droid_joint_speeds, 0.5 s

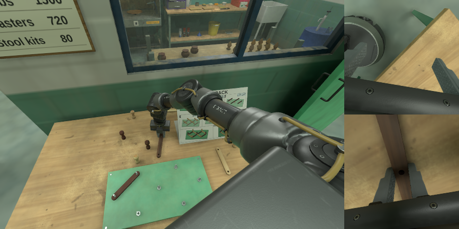R joints 73 13 -125 43 -51 15 -15, 615 -269 13, 0 0 -100, -57 -82 0, 23. L joints 93 74 -122 125 -65 -16 -125, 331 450 163, 0 0 -100, 99 13 0, 110. Torso joints 893. Base. Camera 119 -42 770, 59 -36 -72, -52 -85 0

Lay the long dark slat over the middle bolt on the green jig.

[0.25, 0.29, 0.21, 0.93, -0.20, -0.44, 0.65, 1.00, 0.01, 0.01, 0.00, 0.01, -0.01, 0.01, 0.00, 0.00, -0.004, 0.000, 0.000, 0.000]
